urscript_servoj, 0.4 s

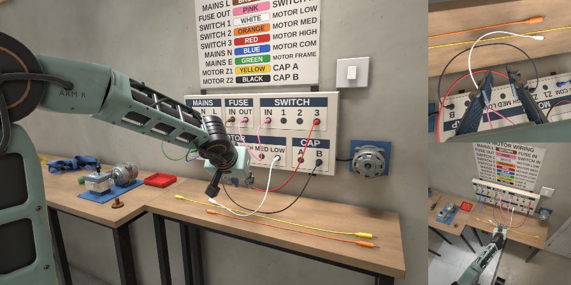R joints 22 -3 9 120 50 23 -63, 575 -39 116, 76 13 -64, -17 99 -1, 31. Torso joints 88. Base. Camera -86 -352 412, 83 50 -23, 50 -86 -6
servoj([0.3784, -0.0578, 0.1512, 2.0981, 0.8790, 0.4006, -1.0998])
rq_move(198)
set_torso([0.088])
set_base([0.000, 0.000, 0.0000])

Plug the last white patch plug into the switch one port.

servoj([0.2953, 0.0558, 0.1789, 2.0680, 1.1054, 0.4724, -1.4546])
set_base([0.000, 0.000, 0.0001])
